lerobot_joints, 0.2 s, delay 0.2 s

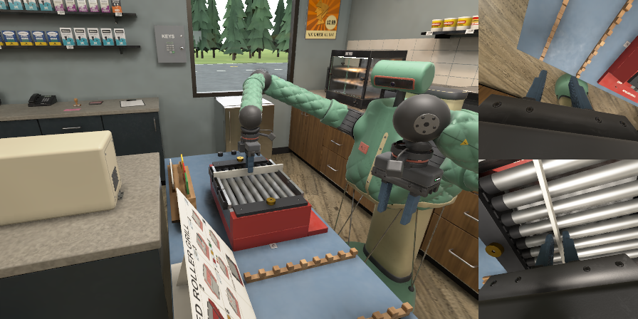R joints 116 26 -108 102 -68 80 70, 737 5 166, 0 -1 -100, 0 100 -1, 17. L joints 114 81 -86 113 105 -113 -130, 582 536 282, 0 0 -100, 24 -97 0, 42. Torso joints 487. Base. Camera 1038 898 613, -26 -88 -40, -96 28 0
{"right_j1.pos": 116.5, "right_j2.pos": 26.2, "right_j3.pos": -107.9, "right_j4.pos": 101.6, "right_j5.pos": -68.4, "right_j6.pos": 80.3, "right_j7.pos": 70.2, "right_grip.pos": 16, "left_j1.pos": 114.1, "left_j2.pos": 80.6, "left_j3.pos": -86.4, "left_j4.pos": 113.3, "left_j5.pos": 105.1, "left_j6.pos": -113.0, "left_j7.pos": -130.1, "left_grip.pos": 38, "t1.pos": 487.2, "forward.pos": 0.0, "left.pos": 0.0, "turn_left.pos": 0.0}

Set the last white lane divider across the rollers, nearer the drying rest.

{"right_j1.pos": 116.9, "right_j2.pos": 26.3, "right_j3.pos": -107.5, "right_j4.pos": 101.5, "right_j5.pos": -68.0, "right_j6.pos": 80.8, "right_j7.pos": 70.0, "right_grip.pos": 18, "left_j1.pos": 114.1, "left_j2.pos": 80.6, "left_j3.pos": -86.4, "left_j4.pos": 113.3, "left_j5.pos": 105.1, "left_j6.pos": -113.0, "left_j7.pos": -130.1, "left_grip.pos": 38, "t1.pos": 487.3, "forward.pos": 0.0, "left.pos": 0.0, "turn_left.pos": 0.0}
